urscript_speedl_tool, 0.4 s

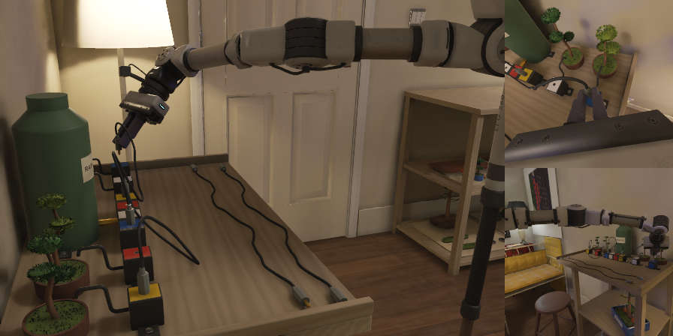R -294 267 1009, -47 72 -52, -75 -1 66, 12. Base. Camera 361, 0 31 95, 100 0 0

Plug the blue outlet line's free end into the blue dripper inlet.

speedl(in_tool([-0.008, 0.002, 0.012, 0.00, 0.02, 0.02]), a=5)
rq_move(254)
set_base([0.000, 0.000, 0.000])
